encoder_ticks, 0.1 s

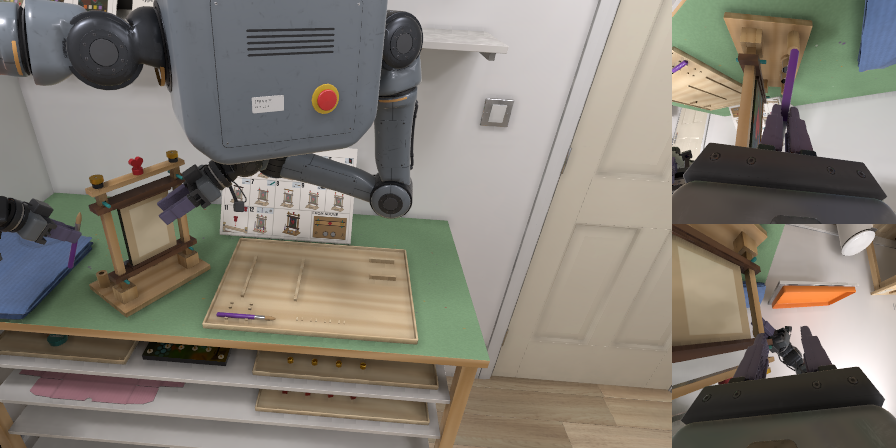R joints -4 13 -55 122 -42 -44 19, 188 189 1088, 5 86 -51, -100 7 1, 46. L joints -6 98 -57 112 4 23 36, 297 394 1010, 37 -62 -69, 90 41 12, 11. Torso joints 691. Base. Camera -728 248 1593, 75 -40 -52, -44 -90 5
2005,2194,1427,3432,1576,1550,2264,46,1975,3166,1401,3321,2098,2308,2454,11,691,0,0,2048

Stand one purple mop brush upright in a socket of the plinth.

2005,2194,1427,3432,1576,1551,2264,46,1986,3081,1418,3240,2099,2403,2479,0,691,0,0,2048
